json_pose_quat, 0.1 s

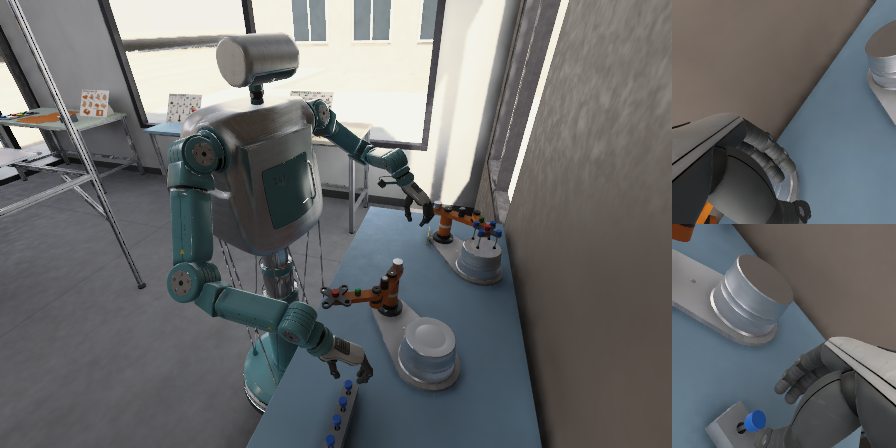R 499 -271 119, 0 0 -100, 87 50 0, 40, tips 15 20 124, 21 74 125, 4 74 125. L 431 289 249, 1 1 -100, -100 4 -1, 31, tips 15 -24 124, 22 -70 126, 4 -70 125. Base. Camera 761 -677 852, -49 70 -53, 83 56 -3
{"right": {"position": [0.499, -0.271, 0.119], "rotation": [0.000, -0.499, -0.866, 0.000], "gripper": 0.040, "thumb": [0.015, 0.020, 0.124], "index": [0.021, 0.074, 0.125], "middle": [0.004, 0.074, 0.125]}, "left": {"position": [0.431, 0.289, 0.249], "rotation": [0.007, -0.692, 0.722, 0.002], "gripper": 0.031, "thumb": [0.015, -0.024, 0.124], "index": [0.022, -0.070, 0.126], "middle": [0.004, -0.070, 0.125]}, "base": [0.000, 0.000, 0.000]}

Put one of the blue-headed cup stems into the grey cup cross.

{"right": {"thumb": [0.015, 0.019, 0.124], "middle": [0.004, 0.074, 0.126]}, "left": {"position": [0.440, 0.342, 0.251], "rotation": [0.004, -0.738, 0.675, -0.001], "thumb": [0.015, -0.023, 0.124], "index": [0.021, -0.070, 0.126]}}
